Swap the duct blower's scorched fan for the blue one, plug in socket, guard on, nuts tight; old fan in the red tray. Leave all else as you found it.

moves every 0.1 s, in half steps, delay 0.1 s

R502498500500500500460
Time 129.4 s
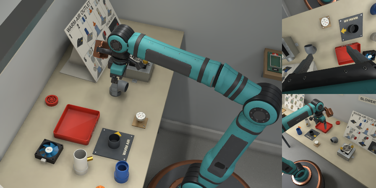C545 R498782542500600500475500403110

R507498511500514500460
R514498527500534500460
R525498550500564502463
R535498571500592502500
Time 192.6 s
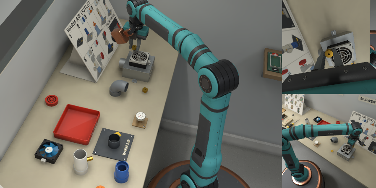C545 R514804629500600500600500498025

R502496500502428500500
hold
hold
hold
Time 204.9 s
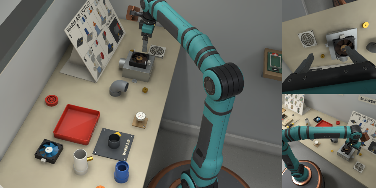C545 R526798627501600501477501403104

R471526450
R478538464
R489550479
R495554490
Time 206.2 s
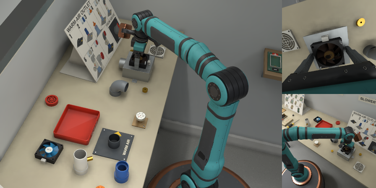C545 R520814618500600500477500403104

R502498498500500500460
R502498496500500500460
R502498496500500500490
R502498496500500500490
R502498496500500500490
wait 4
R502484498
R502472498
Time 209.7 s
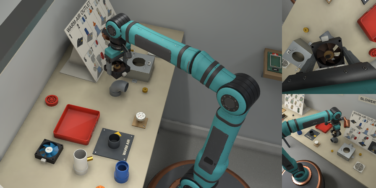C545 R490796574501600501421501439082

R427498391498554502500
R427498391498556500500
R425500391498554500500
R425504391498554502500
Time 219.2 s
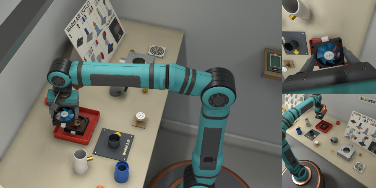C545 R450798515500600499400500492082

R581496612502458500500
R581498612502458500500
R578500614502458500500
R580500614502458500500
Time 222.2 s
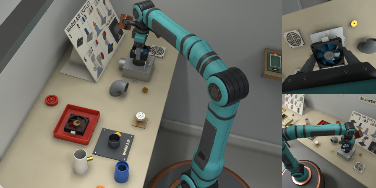C545 R521802618500600500477500403082

R500496496
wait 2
R502504496
R502510496
R502514496
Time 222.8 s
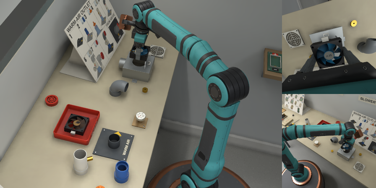C545 R521803618500600500477500403082

R502516498
R502522498
R502530498
R500536498
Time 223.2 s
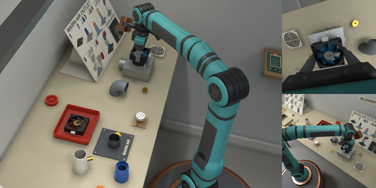C545 R521806618500600500477500403082

R500542498
R502542496
R502540496
R502534498
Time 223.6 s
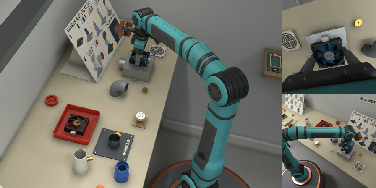C545 R521812618500600500477500403082

R502528498
R500520498
R500512496
R500504498
R502494498
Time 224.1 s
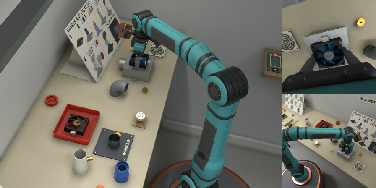C545 R521814618500600500477500403082

hold
R502492496
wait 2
R502496496500500500519
hold
R500498498
hold
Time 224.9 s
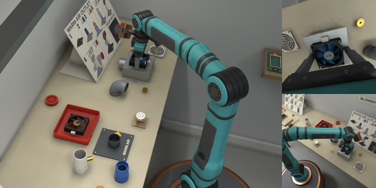C545 R521814618500600500477500403101

hold
hold
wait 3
R502478498
R504456498
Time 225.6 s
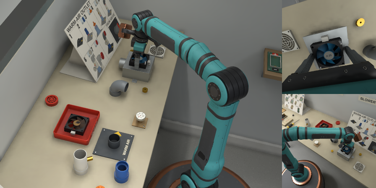C545 R521814618500600500477500403101

R508428507
R517414519500500500506
R535426550
R553450580
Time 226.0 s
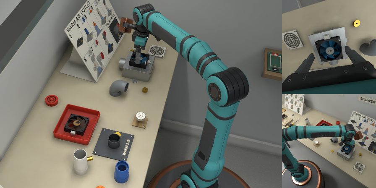C545 R523801621500600500477500403107

R565478603
R571492609
R571506607
R569522603
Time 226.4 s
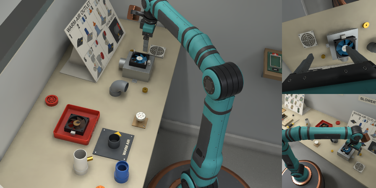C545 R534799640500600499477499403107

R560550590
R551576576
R536594553
R524600532
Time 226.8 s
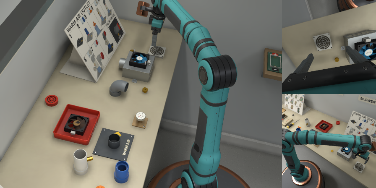C545 R542808653500600499477499403107

R513584515
R506562504
R502532498
hold
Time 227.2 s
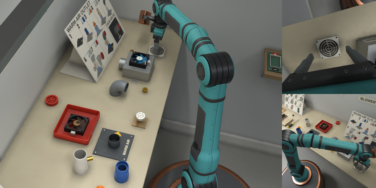C545 R545823657500600500477500403107

hold
hold
hold
R500510498
R500524500
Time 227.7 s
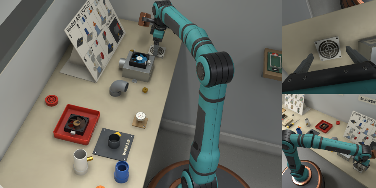C545 R545823656500600500477500403107

R500532500
R502530500
R502518498
R502510496
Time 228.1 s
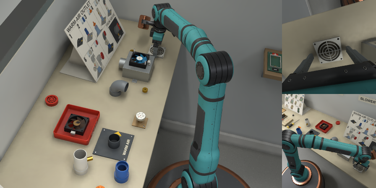C545 R545829657500600500477500403107

R500502498
hold
hold
R502498498500500500460
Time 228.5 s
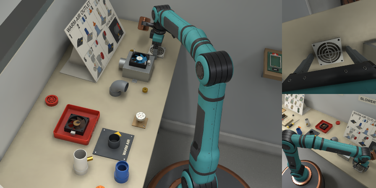C545 R545830657500600500477500403107

R502496498500500500460
R502496498500500500460
R500496498500500500460
R500498498500500500490
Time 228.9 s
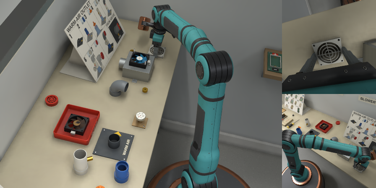C545 R545830657500600500477500403081

R500498498502500500490
R502498498502500500490
hold
hold
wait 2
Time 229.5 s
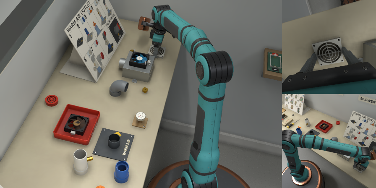C545 R545830657500600500477500403081

hold
R500478498
R500454498
R500418496
R499394492
R490378477
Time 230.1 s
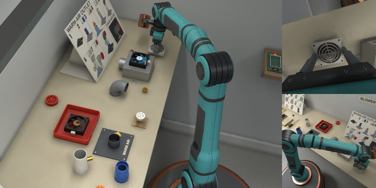C545 R544821657500600500477501403081

R479380460
R462400435
R450424414
R437454395
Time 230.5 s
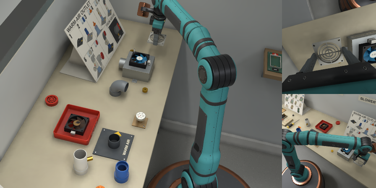C545 R540802649500600501477501403081

R433478389
R433494389498500502500
R437502397
R448504414
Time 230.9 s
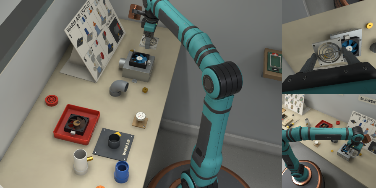C545 R529799631501600501477501403081

R459508431
R473514450
R482520465
R491516481
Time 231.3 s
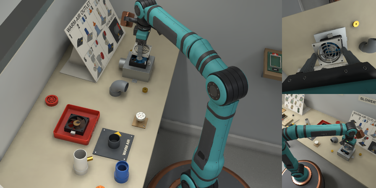C545 R521801619500600500477500403081

hold
hold
R500498496
hold
hold
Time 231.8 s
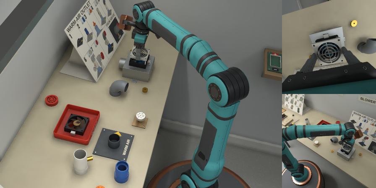C545 R520802618500600500477500403081

hold
R502498498
R502502498
R502508498
R500510498
R500510498
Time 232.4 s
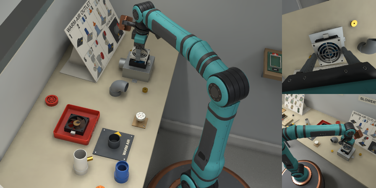C545 R520804618500600500477500403081

R500510498
R502510498
R502510498
R502508498
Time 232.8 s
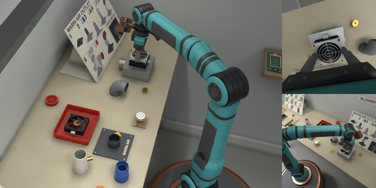C545 R520806618500600500477500403081

R502508498
R502508498
R500510498
R500508498
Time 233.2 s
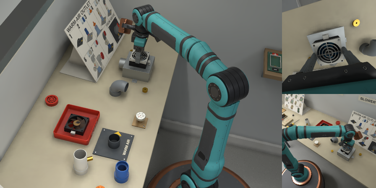C545 R521808618500600500477500403081

hold
hold
R502498496500500500519
hold
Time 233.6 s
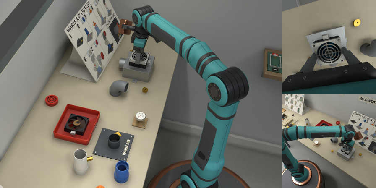C545 R520808618500600500477500403083

R502496498
hold
R500496498
hold
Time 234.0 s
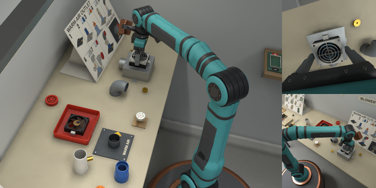C545 R520808618500600500477500403100

hold
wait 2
R502476498
R503456492502504500460
R508438464502532500460
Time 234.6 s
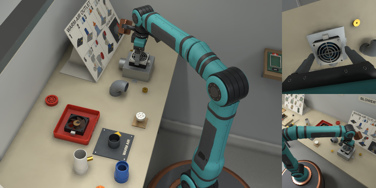C545 R520804618500600500475500403077

R517440431500564500460
R523456403500596500479
R525476393500614500500
R525498393500622500500
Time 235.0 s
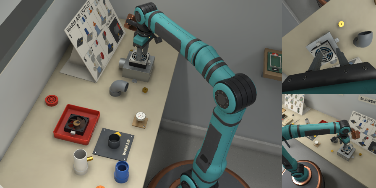C545 R524798602500600500427500431046

R523514397500624500500
R522538409500624500500
R517560421500626500500
R514584443500626500500
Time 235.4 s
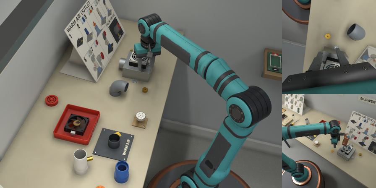C545 R527803588500600501401500490046

R509598461500620500500
R505592478500596500500
R503574488500566500500
R502542494500534500500
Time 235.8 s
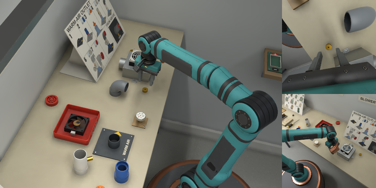C545 R528819583500600500413500549046

R502518498
hold
hold
R502498500500500502500
hold
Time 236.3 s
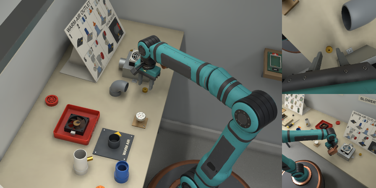C545 R528822583500600500416500554046

R502498498
R502498498500500500500
R502510498
R502526500
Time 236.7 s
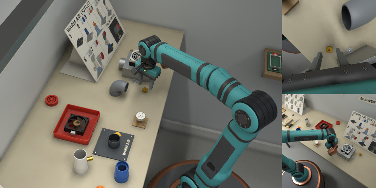C545 R528822583500600500416500554046

R502536500
R502538500
R502526498
R502514498
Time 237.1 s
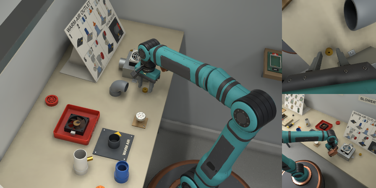C545 R528828583500600500416500554046

R502504498
hold
R502498500500500500460
R502498500500500500460
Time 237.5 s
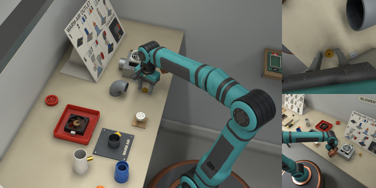C545 R529829583500600500416500554046

R500498498500500500460
R500498498500500500490
R500498498500500500490
R502498498500500500490
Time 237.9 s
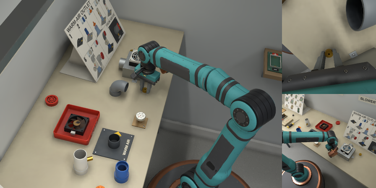C545 R528829583500600500416500554024

hold
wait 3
R502480500500482500500
R502462500500460500500
R502446500500426500500
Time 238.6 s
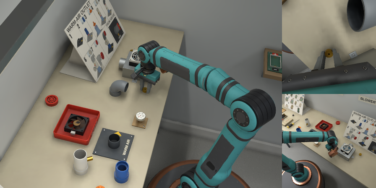C545 R529826583500600500409500542024

R500442498500400500500
R500442498500382500500
R500444500500378500500
R502448502500376500500
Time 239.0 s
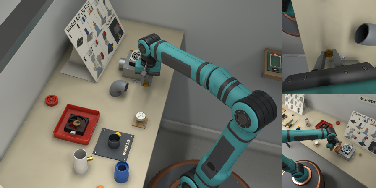C545 R528817583500600500401500484024

R502450502500376500500
R502450504500376502500
R502450506500376502500
R501452510500376502500
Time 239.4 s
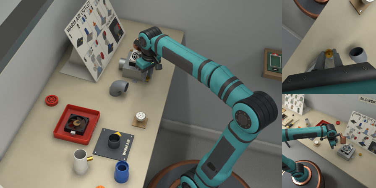C545 R528808584500600500446500416024

R501456512500376500500
R501458516500376500500
R500460522500376500500
R500466528500376500500
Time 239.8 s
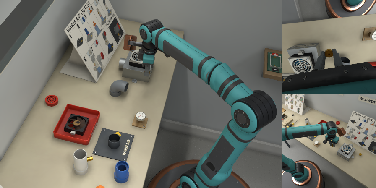C545 R528801587500600500518500402024

R500472536500378500500
R499482540500378500500
R499488544500376500500
R499494548500376500500
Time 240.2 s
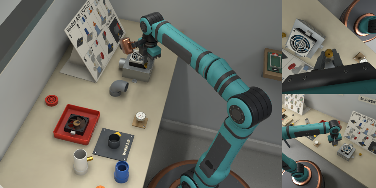C545 R528798595499600500580500440024

R499498550500376498500
R500502552500376498500
R498508552500382498500
R499516542500406500500
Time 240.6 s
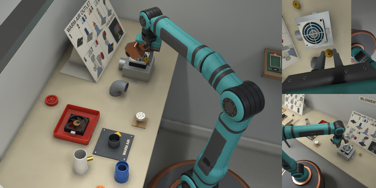C545 R527799604500600500600500508024

R500522532500434500500
R501518516502466500500
hold
hold
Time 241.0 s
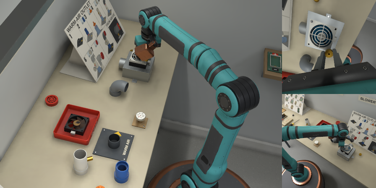C545 R527802607500600500596500529024

R502496496500500500500
hold
R502498498
R500502498
R500506498
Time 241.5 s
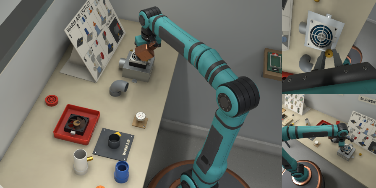C545 R527802607500600500596500529024

R500508498
R500508498
R502508498
R502508498500506500500
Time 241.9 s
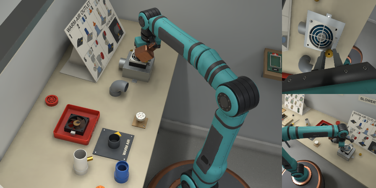C545 R527804607500600500596500529024

R502506496500544500500
R500502498500590500500
R502500498500624500500
R502500498500636500500
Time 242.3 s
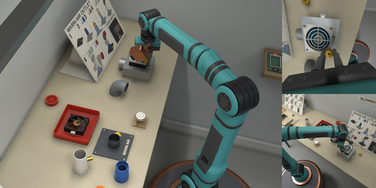C545 R527805607500600500599500488024

R502500498500638500500
R502500498500638500500
R502500498500638500500
R502500498500638500500
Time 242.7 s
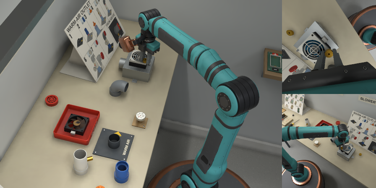C545 R527805607500600500559500419024

R502500498500638500500
R502500498500638500500
R502500498500638500500
R502500496500638500500
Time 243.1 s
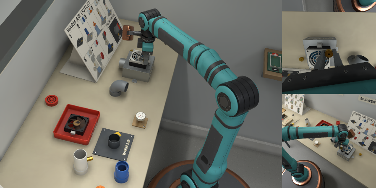C545 R527805607500600500480500402024

R502500496500638500500
R502500496500638500500
R502500496500638500500
R502500496500638500500
